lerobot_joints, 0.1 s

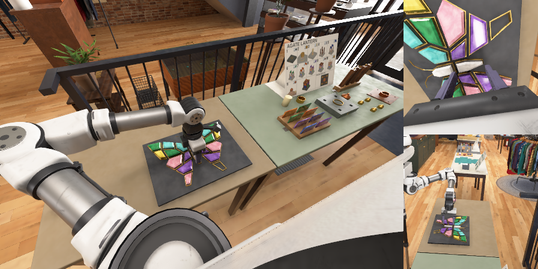R joints -43 101 93 132 84 80 1, 567 -142 53, 0 0 -100, -100 -1 0, 65. Torso joints 627. Base. Camera 241 -31 574, 59 -26 -76, -40 -92 0
{"j1.pos": -42.6, "j2.pos": 100.8, "j3.pos": 93.2, "j4.pos": 132.0, "j5.pos": 83.8, "j6.pos": 80.3, "j7.pos": 0.7, "grip.pos": 59, "t1.pos": 626.7, "forward.pos": 0.0, "left.pos": 0.0, "turn_left.pos": 0.0}

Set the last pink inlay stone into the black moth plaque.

{"j1.pos": -51.0, "j2.pos": 101.1, "j3.pos": 91.8, "j4.pos": 134.5, "j5.pos": 83.1, "j6.pos": 80.9, "j7.pos": 10.8, "grip.pos": 38, "t1.pos": 626.7, "forward.pos": 0.0, "left.pos": 0.2, "turn_left.pos": 0.0}
